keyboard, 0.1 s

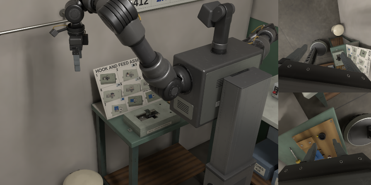R 485 1107 1855, -13 99 8, 39 13 -91, 52. L -235 621 1268, 0 100 0, -9 0 100, 110. Base. Camera 1169, 1 52 86, 100 -2 0

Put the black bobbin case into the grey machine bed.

R> a1 r1 w1 k2 e4 l5
